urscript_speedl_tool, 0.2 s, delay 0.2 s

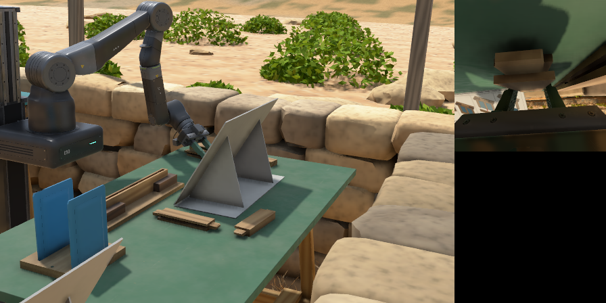R -40 598 2082, 65 57 -51, 62 0 79, 45. Base. Camera 615, 1 27 96, 100 -4 0

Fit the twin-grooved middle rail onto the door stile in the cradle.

speedl(in_tool([-0.081, -0.029, -0.049, 0.17, 0.10, 0.10]), a=5)
rq_move(175)
set_base([0.000, 0.000, 0.00])
